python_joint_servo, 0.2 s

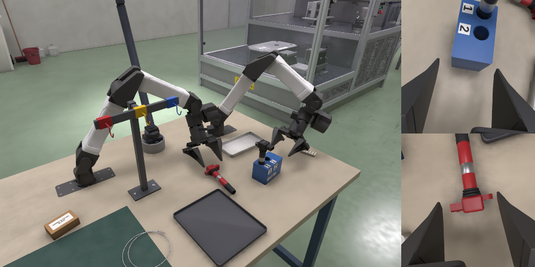R joints 77 36 85 53 124 -102, 284 105 904, 56 -4 -83, -4 -100 2, 75. L joints -30 31 95 74 47 63, 404 331 935, 13 -71 -69, -98 -18 0, 75. Camera 920 -380 1493, -71 49 -51, 57 82 -1
right.servo_j([1.351, 0.627, 1.486, 0.932, 2.159, -1.788])
right.gripper.move(0.075)
left.servo_j([-0.522, 0.535, 1.650, 1.296, 0.821, 1.097])
left.gripper.move(0.075)

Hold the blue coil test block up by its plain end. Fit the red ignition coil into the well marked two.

right.servo_j([1.352, 0.639, 1.514, 0.907, 2.164, -1.810])
